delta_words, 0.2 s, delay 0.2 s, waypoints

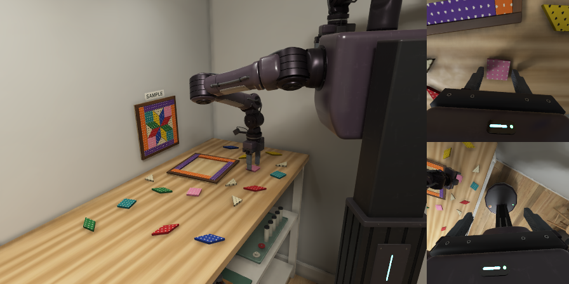R 435 56 1015, 0 100 0, 100 0 -6, 110. L 164 502 1108, 0 100 0, 63 0 78, 59. Base. Camera 528, -1 33 94, 100 4 0

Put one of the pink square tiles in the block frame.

R right 0 tipaway 0 L down 7 tipaway 0 close 40 B500500500
